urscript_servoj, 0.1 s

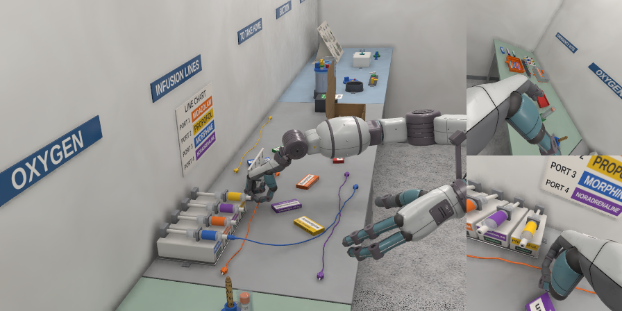R joints 101 54 -74 67 -112 49 -141, 945 -492 27, 7 20 -98, 95 -31 0, 0, tips 25 49 134, 28 65 136, 9 55 83. L joints 84 64 -27 143 43 -98 143, 638 267 380, 75 -49 -44, -46 -87 18, 119, tips 21 13 152, 30 -130 154, 6 -130 154. Torso joints 409. Base. Camera 734 1191 907, 16 -91 -38, -99 -14 -7
servoj([1.7665, 0.9393, -1.2985, 1.1690, -1.9540, 0.8591, -2.4674]) # right
rq_move(255) # right
set_thumb([0.025, 0.049, 0.134]) # right
set_index([0.028, 0.065, 0.136]) # right
set_middle([0.009, 0.055, 0.083]) # right
servoj([1.4593, 1.1243, -0.4737, 2.5042, 0.7509, -1.7054, 2.5000]) # left
rq_move(0) # left
set_thumb([0.021, 0.013, 0.152]) # left
set_index([0.030, -0.130, 0.154]) # left
set_middle([0.006, -0.130, 0.154]) # left
set_torso([0.409])
set_base([0.000, 0.000, 0.0000])

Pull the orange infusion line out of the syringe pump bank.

servoj([1.7623, 0.9939, -1.2939, 1.2649, -1.9830, 0.8633, -2.4073]) # right
set_thumb([0.024, 0.051, 0.132]) # right
set_index([0.029, 0.062, 0.134]) # right
set_middle([0.009, 0.055, 0.084]) # right
servoj([1.4600, 1.1252, -0.4723, 2.5069, 0.7524, -1.7071, 2.5013]) # left
